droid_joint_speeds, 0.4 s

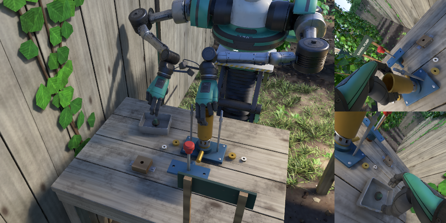R joints 30 77 -44 133 32 -71 56, 419 -286 104, -1 -19 -98, 100 1 -1, 58, tips 15 10 124, 24 83 125, 6 83 125, -10 40 66, -22 39 60. L joints 92 9 -93 93 -131 93 -100, 499 -59 178, -1 20 -98, -100 -1 1, 49, tips 15 -13 124, 24 -77 126, 7 -77 125, -11 -43 56, -22 -41 51. Torso joints 271. Base. Camera 1278 115 833, -72 -30 -62, -36 93 -3

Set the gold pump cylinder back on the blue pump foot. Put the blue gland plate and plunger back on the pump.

[0.00, 0.00, 0.00, 0.00, 0.00, 0.00, 0.00, 0.39, 0.000, 0.000, 0.000, 0.000, 0.000, 0.000, 0.000, 0.000, 0.000, 0.000, 0.000, 0.000, 0.000, 0.000, 0.000, -0.08, -0.01, -0.09, -0.03, -0.08, -0.08, 0.06, 0.64, 0.000, 0.000, 0.000, 0.000, 0.000, 0.000, 0.000, 0.000, 0.000, 0.000, 0.000, 0.000, 0.000, 0.000, 0.000, 0.000, 0.000, 0.000, 0.000]
